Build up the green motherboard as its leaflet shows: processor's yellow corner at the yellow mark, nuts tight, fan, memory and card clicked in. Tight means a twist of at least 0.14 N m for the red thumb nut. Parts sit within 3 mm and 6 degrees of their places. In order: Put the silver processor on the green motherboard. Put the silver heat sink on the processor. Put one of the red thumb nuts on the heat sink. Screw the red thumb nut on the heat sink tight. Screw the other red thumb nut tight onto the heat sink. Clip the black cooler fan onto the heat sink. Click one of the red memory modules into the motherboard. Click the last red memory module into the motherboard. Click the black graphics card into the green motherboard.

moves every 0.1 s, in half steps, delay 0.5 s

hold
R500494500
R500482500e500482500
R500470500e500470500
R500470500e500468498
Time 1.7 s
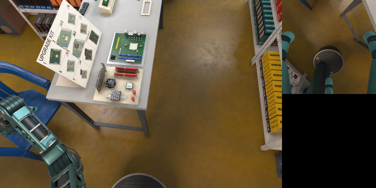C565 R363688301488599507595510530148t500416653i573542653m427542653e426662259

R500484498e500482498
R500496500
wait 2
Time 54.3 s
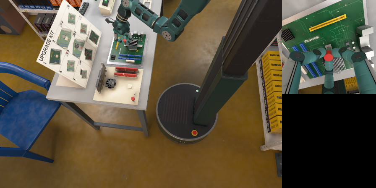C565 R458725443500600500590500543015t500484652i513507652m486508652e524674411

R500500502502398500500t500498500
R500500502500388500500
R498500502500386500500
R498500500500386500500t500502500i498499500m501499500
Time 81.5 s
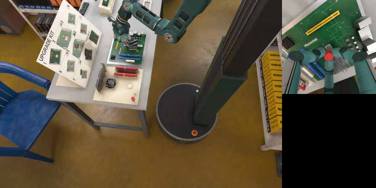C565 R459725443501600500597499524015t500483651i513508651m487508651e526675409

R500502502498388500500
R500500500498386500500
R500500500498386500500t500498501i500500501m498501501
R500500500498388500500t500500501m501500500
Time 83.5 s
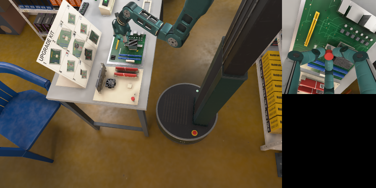C565 R459725443501600500599499486018t500482652i515509652m485508652e530676404

R500500500498404498500t500499500i501500500m499500500
R500500500498480498500t500503498i496498498m505497498
R502500500498560500500t500506496i492495495m510494495
R502500498500602500500t500507497i491495495m510494495
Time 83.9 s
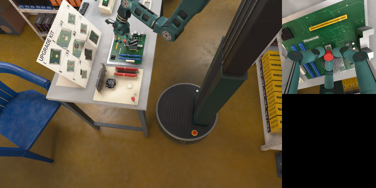C565 R458725443500600501578499563019t500481652i515508652m485509652e524674411

R502498498502614500500t500507497m510494495
R500498498502614500500i491495495m510494495
R500498498502612502500t500506497i493496496m507496496
R500498498502612502500t500502499i498499499m502499499
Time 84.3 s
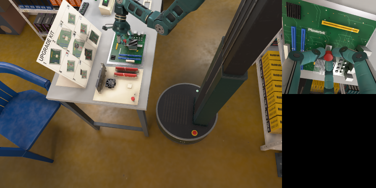C565 R458725444501600501549499587017t500483652i513508652m485509652e517669417

R500498498502604502500t500499500i501500500m499500500
R498498500502566502500t500499500i501501500m499501500
R498498500t500499500
R498498500502504500500
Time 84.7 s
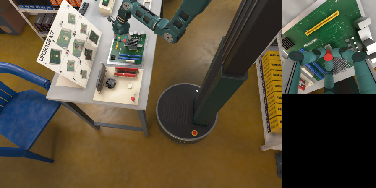C565 R459726443502600500597498524015t500483651i513507651m486508652e526675409

Rt500501500
R500500500t500501500
R500500500500492500500
R502500500500456500500i498499499
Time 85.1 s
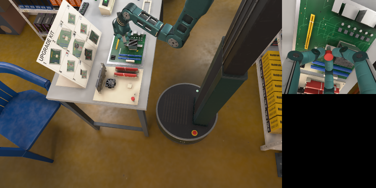C565 R459725443500600500594500465018t500482651i515508652m485509652e530677403

R502500500500416498500
R500500500500394500500
R500502500498388500500
R498500502498386500500
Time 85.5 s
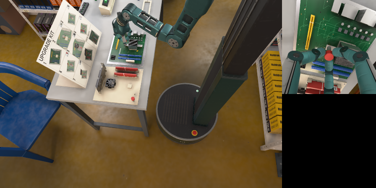C565 R458725443500600500594500466019t500482651i515509652m484509652e531677403

R498500502498386500500t500499501i502501501m501499501
R500500500498388500500t500501500i499500500m501499500
R500498500500404500500t500505498i494497498m506496497
R498498500500480500500t500509496i489494495m511494494
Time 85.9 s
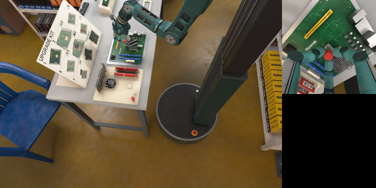C565 R459725443500600501597499525019t500482652i514508651m485509652e528676406

R500500500500562500500t500509496i489494494m511494494
R500498498500604500500t500507497i492495496m509495496
R500498498500612500500i491495495m509494495
R500498498500614500500t500508497m510494495
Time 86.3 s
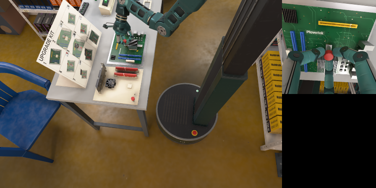C565 R459725443500600500547500588018t500482652i515509652m485508652e519671416

R500500500502614502500t500506497i492496496m507496496
R500498500502612502500t500502499i497499499m502499499
R500498500502602502500t500499500i501500500m499500500
R498498500502564502500t500499500i501501500m499501500
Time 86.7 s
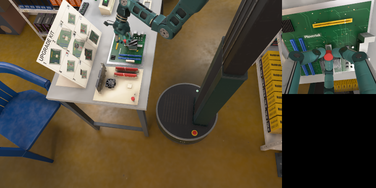C565 R459725443501600500579499561015t500483651i513508651m487508651e522672413

R498498500502524502500
hold
hold
R502502500500456498500t500499500i501500500m500500499
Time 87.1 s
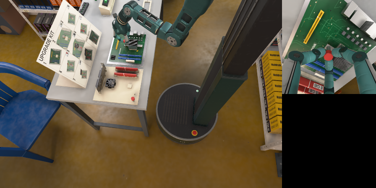C565 R459725443501600500599499483016t500482652i514508652m486508652e530676405

R502502500498412496500
R500502500498392498500
R500500502498390500500
R500500502498390502500i501501500m498501501
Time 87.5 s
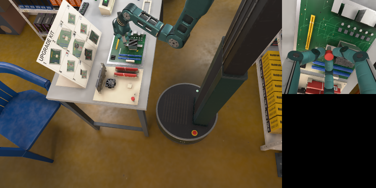C565 R458725443499600500594501465019t500482652i515509652m484509652e531677403

R498498502498390500500t500501501i499499501m500500502
R500500500498392500500t500504501i497498501m502499502
R500500500498404500500m503498500
R500500500498472500500t500501500m505497500
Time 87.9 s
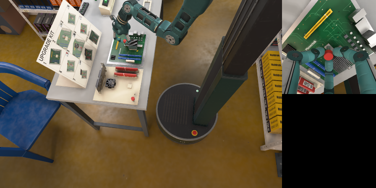C565 R459726443501600500597499525020t500481652i516509652m485509651e528676407

R500500500500546498500t500508496i490494495m509495495
R502500500502590500500t500515492i482490489m517490489
R502498500502604500500t500516491i481489487m519489487
R500498500500608500500t500515492m517490489
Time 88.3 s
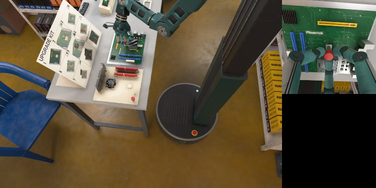C565 R459726443500600500550500587018t500482653i515509653m485509653e519671416

R500498500502608500500t500517491i480488486m519489487
R500496500502598502500t500519490i478487485m522487485
R500496500502586502500t500520489i477486484m523487484
R500496500502570502500
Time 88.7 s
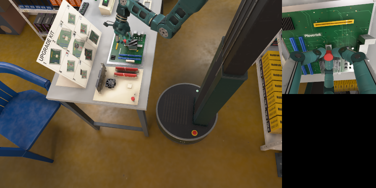C565 R459726443501600500576499565014t500484652i513507652m487507652e521672414

R500496500504554500500
R500496500502532500500
hold
R500496502
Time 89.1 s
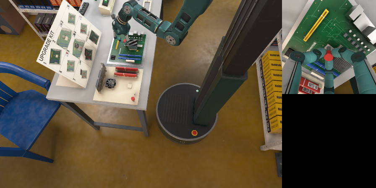C565 R459726443501600499600499497013t500484652i513507652m488507652e529676406

hold
hold
hold
Rt500510495i488493493m512493493
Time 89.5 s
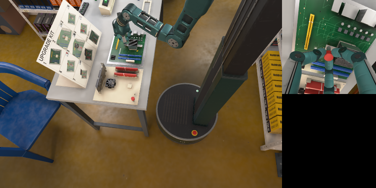C565 R459726443501600500594499465013t500484652i513507652m488507652e531677403

Rt500499500i499500500m501500500
Ri501500500m499500500
Rt500499500i501501500m499500500
R500500500500502500500t500498499i501501499m499500499
Rt500497500i502501500m499501499
Rt500495500i505503500m496503499
Rm495503499
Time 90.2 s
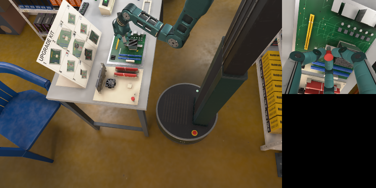C565 R459726443501600500594499466015t500483652i513508652m487508652e531677403

Ri504502500m497502500
hold
Rm500500501
hold
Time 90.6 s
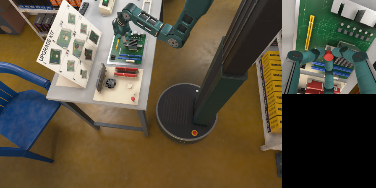C565 R459725443500600500594500465020t500481652i515509652m484509652e530677403

hold
R500482500
R500464496498498498500
R502464478493490489500
R504476458488482479500
R506488444487478475500
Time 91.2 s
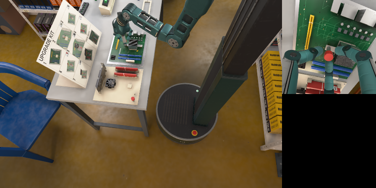C565 R459725443501600500594499465030t500477652i520512652m480512652e530677403

R504496438487476475500
R505500432487474475500
R507500430487474475500
R508500426488474477500
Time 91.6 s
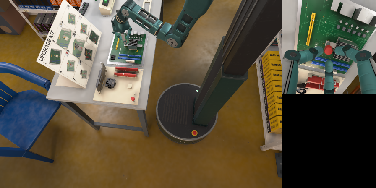C565 R459720441504600498594496467030t500477652i520512652m480512653e529676404

R508500422490472479500
R509500416492470481500
R509500410494468483500
R512500405495466487500
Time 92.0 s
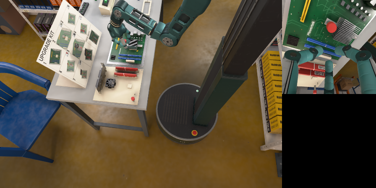C565 R461719428523597491596476486030t500477652i520512652m480512653e522674404

R514500401497464494500
R514500401498464500500
R514500403497466506500
R516500407497468514500
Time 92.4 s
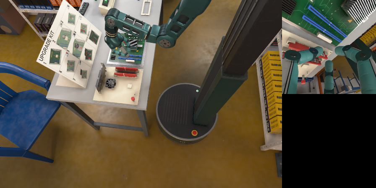C565 R463718412540591491592460508030t500477652i520512652m480512653e518673401

R515500411494468518500
R514498417494470519500
R514498423492472523500
R513500429489474525500
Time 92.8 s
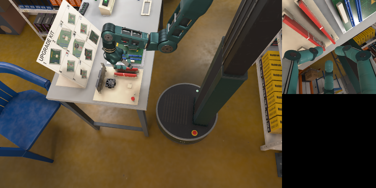C565 R466718391546589501584456532030t500477652i520512652m480512653e518674393

R513502431489476525500
R511508435487476525500
R510514441487478525500
R509522453488480521500
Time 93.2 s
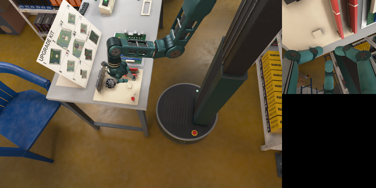C565 R468718372534594509578466552030t500477652i520512652m480512653e525676388

R507526469488484517500
R504524484493490511500
R501516494495494508500
R500508500
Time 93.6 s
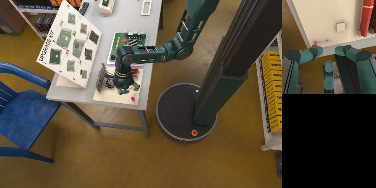C565 R470719357515599507571485568030t500477652i520512652m480512653e534678387

R500504502
hold
hold
hold
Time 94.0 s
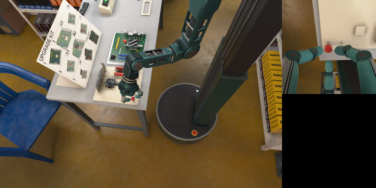C565 R471724350501600501564498577030t500477652i520512652m480512653e541679389

R500514500
R502526500t500502500i498499500m503498500
R502526500t500504500i496498500m505497500
R502520500
R500512500t500504500i496498500m505497499
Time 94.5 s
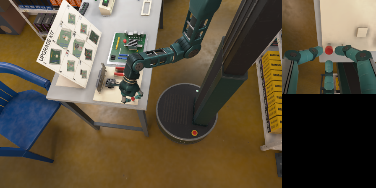C565 R471725350500600500563500578030t500477652i520512652m480512653e542679389

R500506500t500504501i496498500m505497500
Rt500504500i496498500
Rt500501499i497498499m502499499
Rt500506496i491495495m509495494
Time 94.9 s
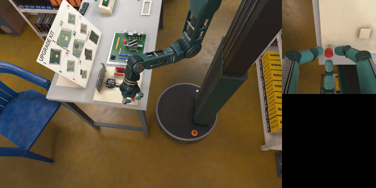C565 R471729350500600500563500578025t500479652i518511652m482510653e543679390

Rt500512494i485491491m515491490
Rt500513493i483490489m517490489
R500498500t500513494m516491490
R500488500i484491490
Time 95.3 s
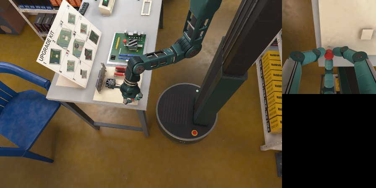C565 R471731349500600500563500578017t500483653i515509653m486508653e543679390

R500476500m515491491
R500474500
R500478500
R500488500500500498500
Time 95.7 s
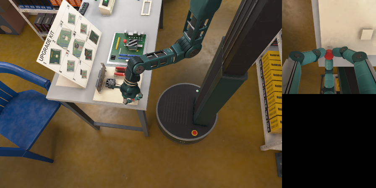C565 R471731349500600500563500578014t500484652i514508652m488507651e543679390

R500494500
hold
hold
hold
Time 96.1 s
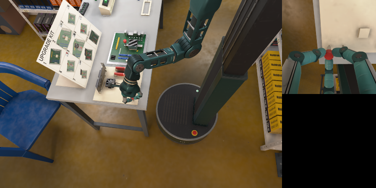C565 R471727350500600500563500578014t500484652i514508652m488507651e542679390

R499484508505500492500
R500468518508502485500
R502466542510504477500
R505476569513504469500
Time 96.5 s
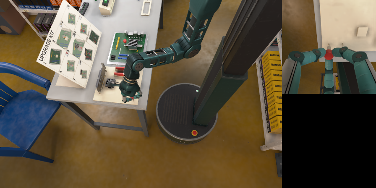C565 R471725350500600500563500578014t500484652i514508652m488507651e542679389

R507486587512504465500
R506494597508506463500
R508500603501506466500
R509502607495508471500
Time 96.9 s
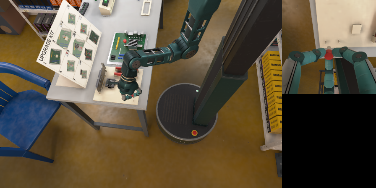C565 R472721352508600503563492577014t500484652i514508652m488507651e539679388

R511502608490508479500
R511500608487508487500
R515500608486508499500
R515498608485508509500
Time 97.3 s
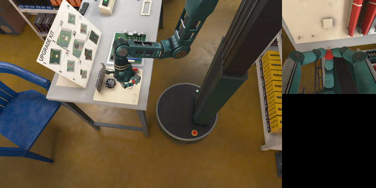C565 R474718371532594509562472574014t500484652i514508652m488507651e530677389

R515498606488508517500
R515500606493508525500
R516500600501508532500
R515500594507506535500
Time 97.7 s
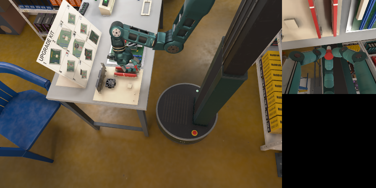C565 R477719394545589498562470572014t500484652i514508652m488507651e525676395

R513498586511504533500
R514500578515504532500
R512506564515504528500
R507512547514502522500
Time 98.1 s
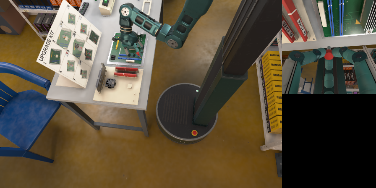C565 R480719417530595488570486570014t500484652i514508652m488507651e529676402

R503514526511502515500i485490491m514490491
R501514508
R500508500502500502500i485490491m514490491
R500504500i485490491m514490492
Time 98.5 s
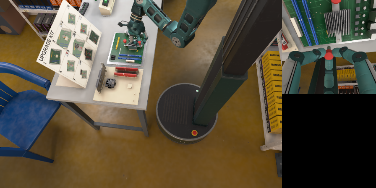C565 R482719435505600495575499567014t500484652i514508652m488507651e536678404

Ri485490491m514490492
Ri485490491m514490492
Ri485490491m514490491
Ri485490491m514490491
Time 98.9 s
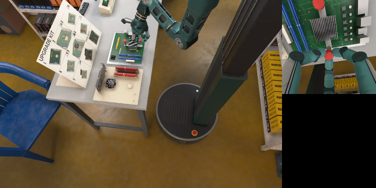C565 R483721440496600501575502566014t500484652i514508652m488507651e540678402

Ri485490491m514490491
R498506500i485490491m514490491
R498510500500500498500i485490491m514490491
R498512500i485489491m514490491
R500510500i485489491m514490491
R500506500i485489491m514490491
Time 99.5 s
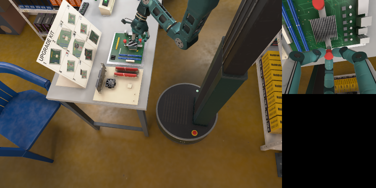C565 R483722440496600501575502566014t500484652i514508652m488507652e540678401

Ri485489491m514490491
R500500500i485489491m514490491
Ri485489491m514490491
Ri485489491m514490491
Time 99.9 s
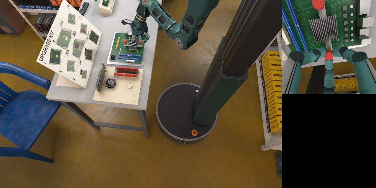C565 R482724439497600501575502566014t500484652i514508652m488507652e540678401

Ri485489491m514490491
R500500500500508500500t500512494i486490491m513490492
R498500500498544496500t500511495i487490492m512491493
R496502502497584494500t500510495i488491493m511492493
R496502502498604496500i489491493m511492493
R498500500500608500500t500507496i492493495m508494495
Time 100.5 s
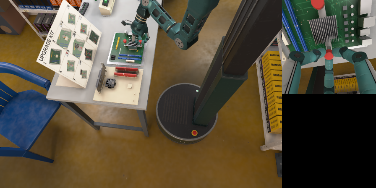C565 R483724440497600501575502566014t500484652i514508652m488507652e540678401

R498502500502610500500t500502499i497498499m503498499
R498502502502596502500t500499500i501500500m499500500
R498500502502528502500t500499500
R500502500500454500500t500498500i501501500m499501500
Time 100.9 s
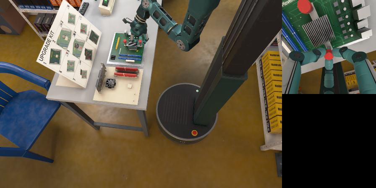C565 R482724440500600500592500539014t500484652i514508652m487507652e542679398

R500502500500410498500
R500502502500392500500
R498500502498386500500i501500500m499501500
R498498500498388500500t500501501i498499500m502499500
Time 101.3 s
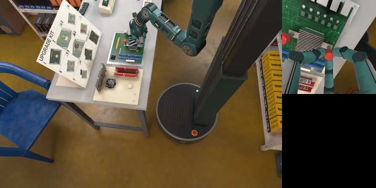C565 R482724439500600500594500465017t500483651i515508652m486508652e548679392

R500498500498396500500t500503501i497498500m501500500
R500500500498418500500
R500500500498482500500t500501499i498499499m503498498
R500500500498550498500t500504497i494496496m509495495
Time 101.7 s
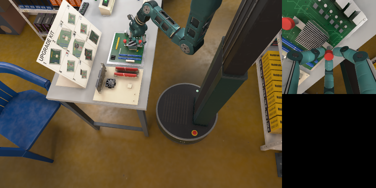C565 R482725440501600501599499516020t500481652i516509652m485509652e545679395

R502500500500592498500t500506497i491495495m512493494
R500498498502608500500t500505497i493496496m510494495
R500498498502612502500t500506497i492496496m510494495
R500498498500612502500t500505498i493496497m508495496
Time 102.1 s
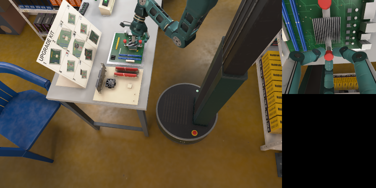C565 R482725440499600501563500578018t500483653i515508653m485509653e537678405

R500498498500604502500t500502500i498499499m503498499
R498498498502582500500t500499500i501500500m499500500
R498498498502518500500t500499500m499501500
R500500500502450500500t500498500i501500500
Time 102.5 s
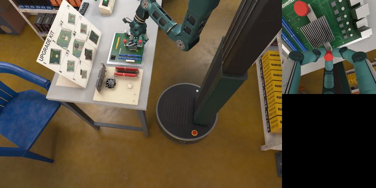C565 R482725440501600500594499534015t500483651i513508651m486508652e542679398

R502500500500408500500t500499500
R500500502500392500500
R498500502500388500500t500501500
R498500502500388500500t500501501i498499500m502499500
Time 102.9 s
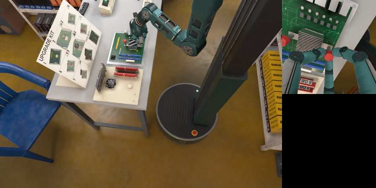C565 R482725440500600499593500463017t500483652i515508652m485509652e548679392

R500500500498396500500t500503501
R500500500498418500500t500501500i497498499m503498499
R500500500500482498500t500504497i493496496m508496496
R500500500500550498500t500507495i489493493m512493493
